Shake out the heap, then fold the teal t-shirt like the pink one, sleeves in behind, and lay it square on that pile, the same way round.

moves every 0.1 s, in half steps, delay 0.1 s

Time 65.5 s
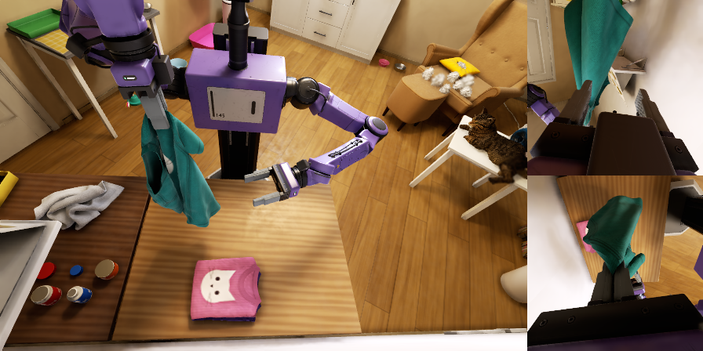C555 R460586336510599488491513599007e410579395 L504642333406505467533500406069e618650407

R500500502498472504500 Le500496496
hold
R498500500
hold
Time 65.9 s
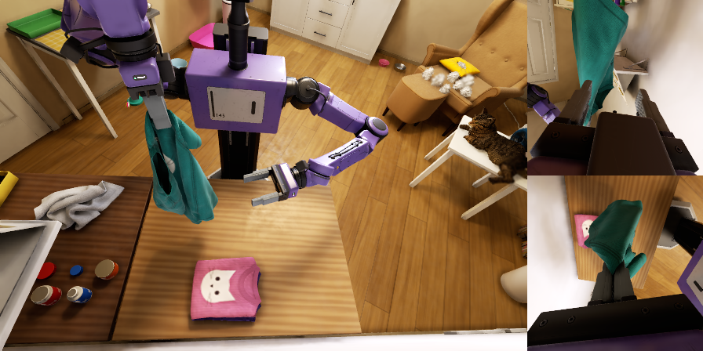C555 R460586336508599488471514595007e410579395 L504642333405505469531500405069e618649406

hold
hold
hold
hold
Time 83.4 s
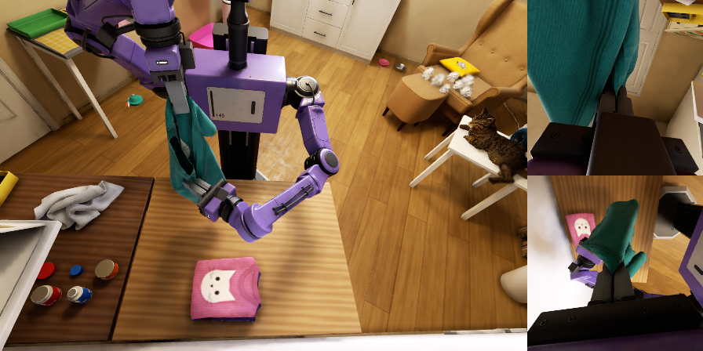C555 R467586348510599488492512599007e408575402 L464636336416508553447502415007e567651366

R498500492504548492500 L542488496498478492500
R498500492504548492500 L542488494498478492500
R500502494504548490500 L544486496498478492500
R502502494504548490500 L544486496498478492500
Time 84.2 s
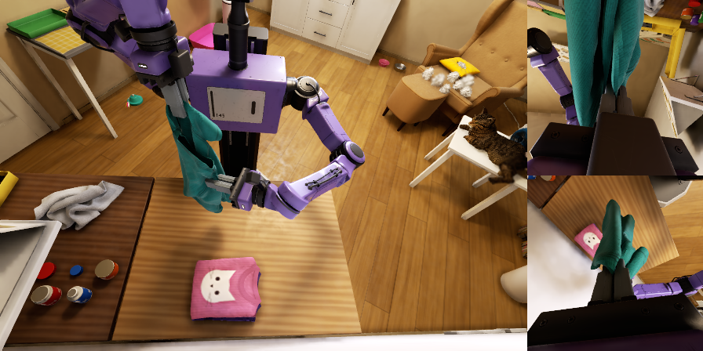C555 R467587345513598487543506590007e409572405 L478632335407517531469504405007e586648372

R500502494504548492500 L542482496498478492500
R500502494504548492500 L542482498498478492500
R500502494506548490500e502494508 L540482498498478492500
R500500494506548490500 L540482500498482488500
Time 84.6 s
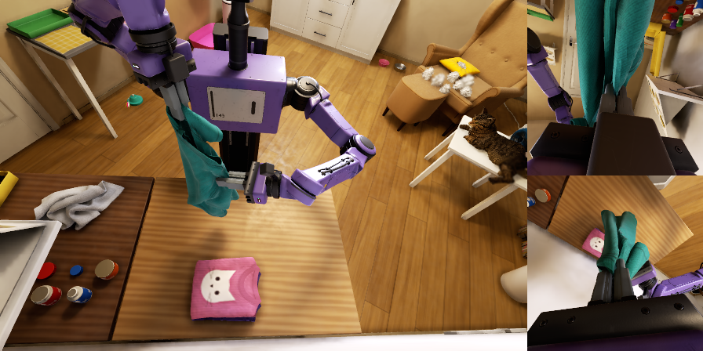C555 R467587344513598486567502574007e410571408 L485629334404522518482504402007e595644377

R500500494508546490500 L540482500498486486500e532474524
R500502494508546490500 L542482502496490482500e526470520
R500502494510546490500 L542478504496490482500
R500502496510546490500 L544478504496490480500
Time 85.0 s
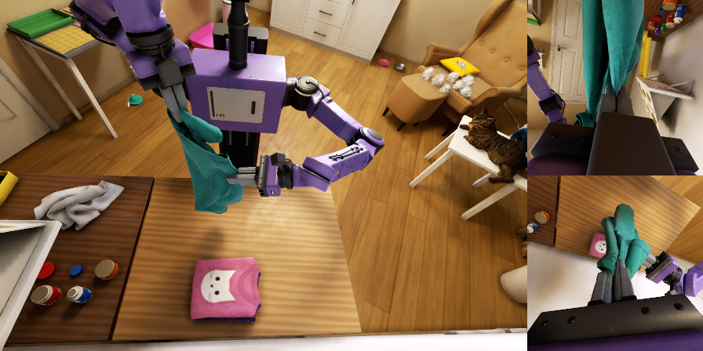C555 R467587343516598486584494553007e411570409 L492626334405530510490503400007e601640381

R500502496510546490500 L542476506496490480500e524452526
R500502496508548490500e496502498 L542474506496492480500e524452524
R500502494508548490500 L542472506496492482500
R500502494508546488500 L542472506496492482500
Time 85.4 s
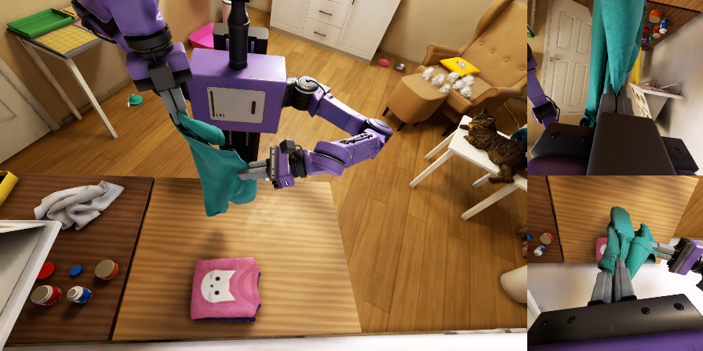C555 R468588342518598487595487528007e412569411 L499622335409541504496501400007e606633385

R500502494510546488500e500500502 L542472506496490482500
R502502496510546490500e494504496 L540472506496490480500e514454524
R502502496510546490500 L538470506496490480500e512448526
R500502494510546490500 L536470506496492480500e510446526
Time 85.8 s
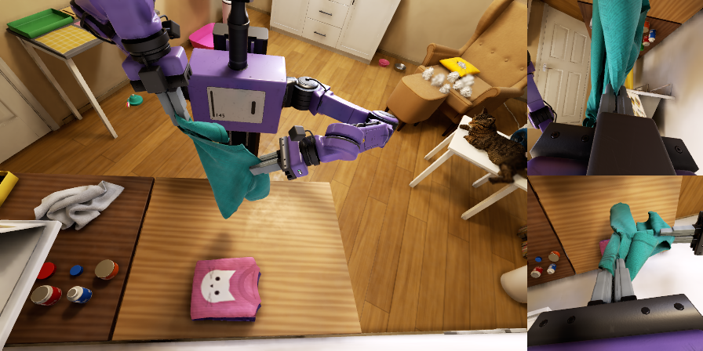C555 R468588341520597487598479501007e411569410 L506618336414550498502499400007e608626389

R498502494510546490500 L534470506496492482500e508450526
R500502496508548490500e494502500 L532470504496492482500e506452524
R502502496508548490500 L532470504496492480500e502454522
R502502496510546490500 L530470504496494480500e496452518
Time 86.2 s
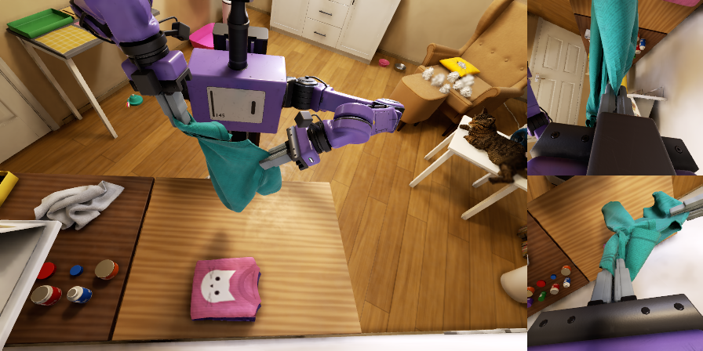C555 R468589340523596486593475473007e411569411 L512613336420559492506496400007e610618393

R498502496512546488500 L526472504496496478500e492450516
R500502496514546488500e500500502 L524472504496498478500e488448514
R500502496514546488500e492504494 L524472504496500476500e484448514
R500502496514544490500 L524470504496500476500e482448512
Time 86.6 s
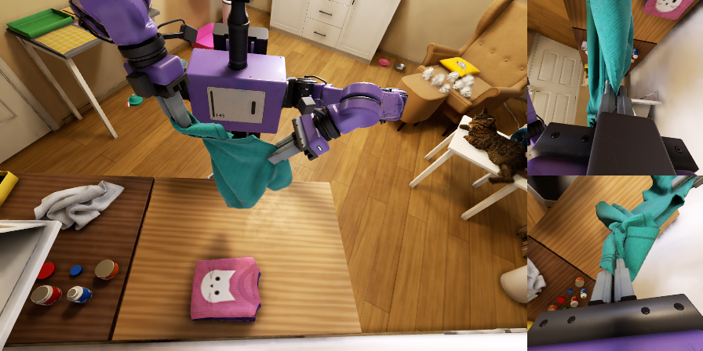C555 R468589340526596487580471447007e410569411 L516608337428568489508492401007e609609396

R500502496514544490500 L524472504498500476500e480448514
R500502496514544490500 L524470504498500476500e478448516
R500502498514546488500e494500502 L524470504498500476500e476446516
R500502498514546488500e488504498 L524468504496500478500e474446518
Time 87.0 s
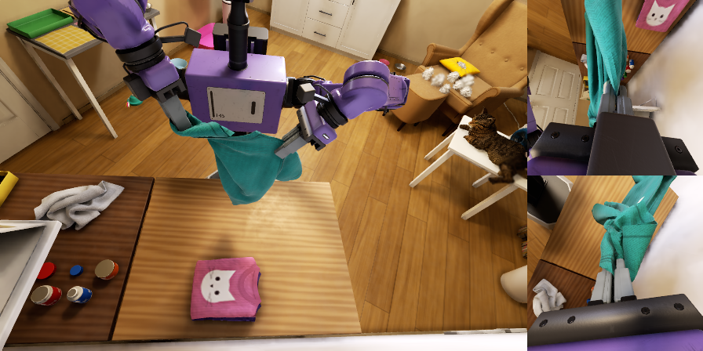C555 R468590339528595488562472427007e410570411 L520603338438577488506490401007e606601398

R500502498514546488500 L522470502496500478500e472448518
R498502496514546490500 L520470502496502476500e470450516
R500502496514546490500 L520468502498502476500e468454512
R500502496514546490500 L518468502498500476500e466454512
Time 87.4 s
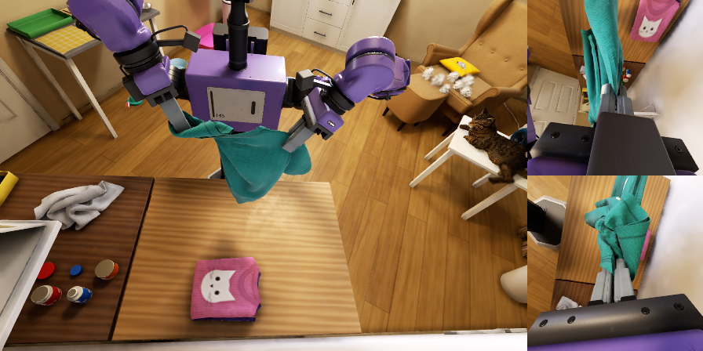C555 R468590338532594487538475411007e409570411 L524598338449585487504487401007e601592401

R500504498514544490500 L518468502498500478500e464456514
R500504496514544490500 L516468500496500476500e460456514
R498504496512542490500 L514468500496500478500e460460514
R498502498508532492500 L508476500498500484500e470472510
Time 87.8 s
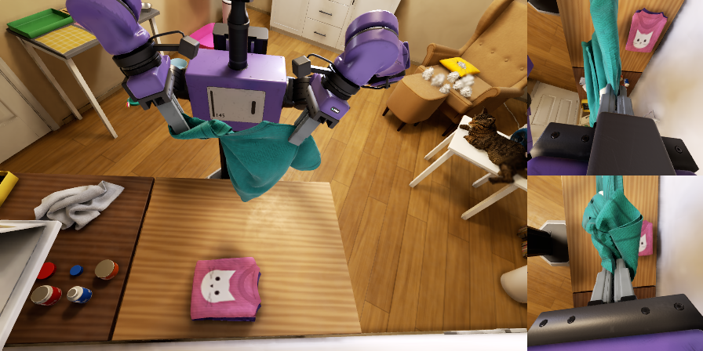C555 R469590338534593486512481403007e410569413 L526593338460591485502485401007e595584403

hold
L502496502
hold
hold
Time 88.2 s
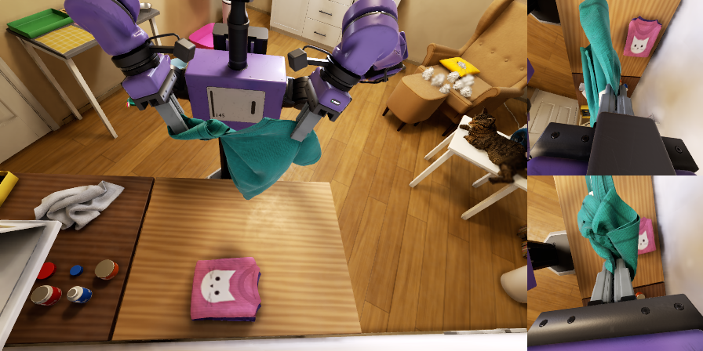C555 R469591338535592485501484401007e410568414 L527591338465593485501484401007e591581404

hold
hold
hold
hold
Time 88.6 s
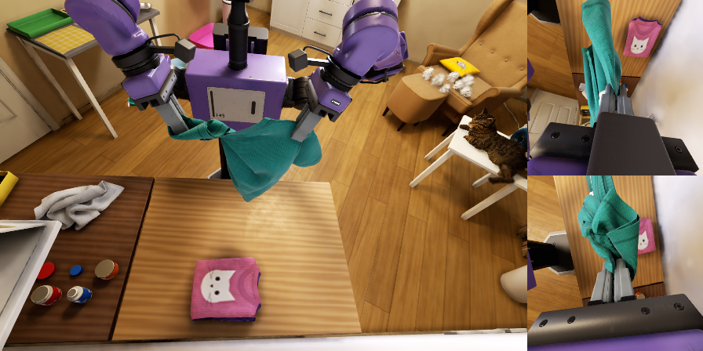C555 R469591338535592485501484401007e410568414 L527591338465593485501484401007e591581404

hold
R500500500
hold
hold
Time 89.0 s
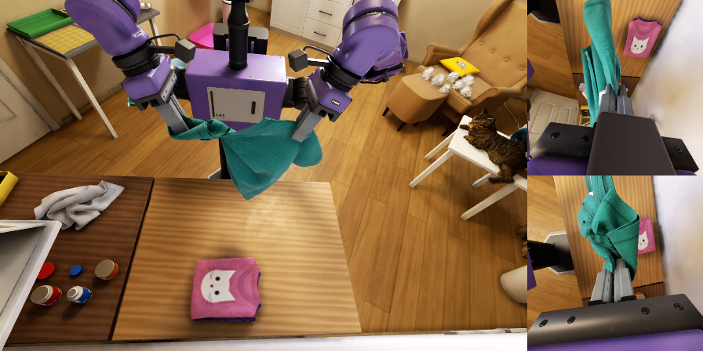C555 R469591338535592485501484401007e410568414 L527591338465593485501484401007e591581404

hold
hold
hold
hold
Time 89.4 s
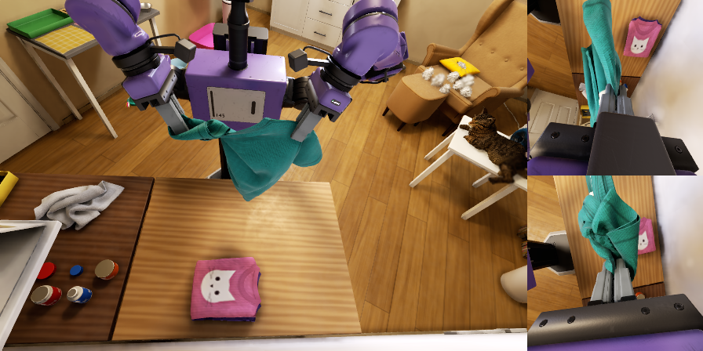C555 R469591338535592485501484401007e410568414 L527591338465593485501484401007e591581404

hold
hold
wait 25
R500500500498492502500 L498508500500500504500
R502500500494482504500 L496518500500502512500
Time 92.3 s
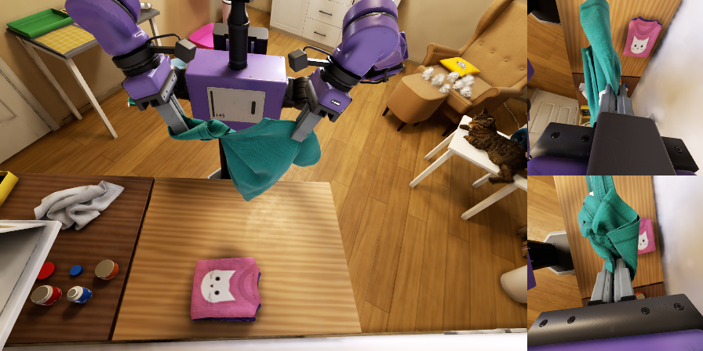C555 R469591338535592485501484401007e410568414 L527591338465592485501484401007e591581404

R502498502490472506500 L490534500502502520500
R504498502486464506500 L486546500504502528500
R504498502482454508500 L482554500504502532500
R504500502480446508500e484512482 L478556500504502534500
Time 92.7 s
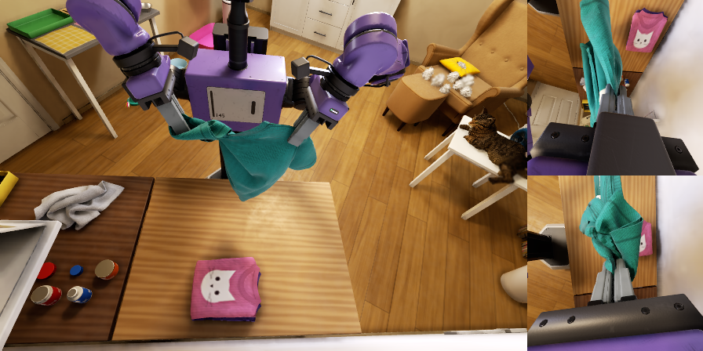C555 R469591338535593485515479403007e409569413 L526595338457589486502486401007e596584404

R504498502476438510500 L474554498504504534500
R504498502474434510500 L470554498504504534500
R506496502472426512500 L468552498506504534500
R508496502470422512500 L468552498506502534500e534554492
